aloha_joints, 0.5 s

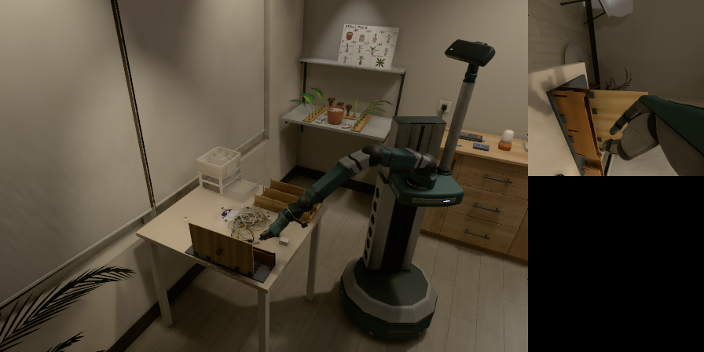R joints 68 64 60 -6 -56, 345 -773 127, -26 -68 -68, 89 -45 11, 3, tips 15 34 125, 16 60 126, 6 44 74. Torso joints 583. Base. Camera 1568 -773 1151, -86 0 -51, 1 100 0
[1.194, 1.126, 1.052, -0.107, -0.969, 0.04, 0.015, 0.034, 0.125, 0.016, 0.060, 0.126, 0.006, 0.044, 0.074, 0.583, 0.000, 0.000, 0.000]

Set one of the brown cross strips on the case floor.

[1.192, 1.276, 0.906, -0.129, -0.981, 0.04, 0.016, 0.033, 0.124, 0.016, 0.060, 0.126, 0.006, 0.044, 0.074, 0.583, 0.000, 0.000, 0.000]
